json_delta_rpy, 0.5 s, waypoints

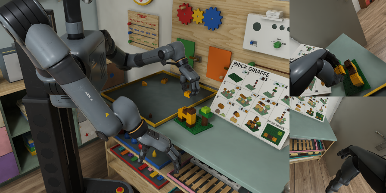R 395 -315 871, 0 0 -100, 100 0 0, 96, tips 17 -13 122, 29 106 123, 6 107 125, -18 107 121. L 507 202 866, 3 1 -100, -76 65 -2, 25, tips 16 -26 123, 25 -68 124, 6 -68 124, -13 -42 56. Base. Camera 438 -987 1464, -11 88 -47, 99 12 -1

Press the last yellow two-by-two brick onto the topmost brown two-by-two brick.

{"right": {"position": {"x": 0.0, "y": 0.0, "z": -0.1}, "rotation": {"roll": 0.1, "pitch": 0.0, "yaw": 0.0}, "thumb": {"thumb_x": 0.0, "thumb_y": 0.1, "thumb_z": 0.0}}, "left": {"position": {"x": 15.7, "y": -50.8, "z": -28.1}, "rotation": {"roll": -0.1, "pitch": -0.6, "yaw": -7.7}, "grip": 0.11, "thumb": {"thumb_x": 6.4, "thumb_y": -39.0, "thumb_z": -17.6}, "index": {"index_x": -2.0, "index_y": 19.3, "index_z": -6.7}, "middle": {"middle_x": 0.0, "middle_y": 21.0, "middle_z": -9.0}, "ring": {"ring_x": 0.0, "ring_y": -1.0, "ring_z": 0.0}}, "base": {"forward": 0.1, "left": 0.0, "turn_left": 0.0}}
